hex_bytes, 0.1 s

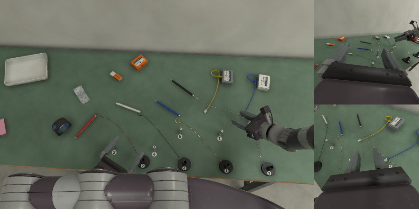R 315 971 397, -53 60 60, 75 0 66, 40. L -115 887 254, 53 7 84, 84 6 -54, 94. Camera 1922, -1 90 43, 100 2 0

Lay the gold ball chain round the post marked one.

8166CC85E8487F17D293B800800800800800800000
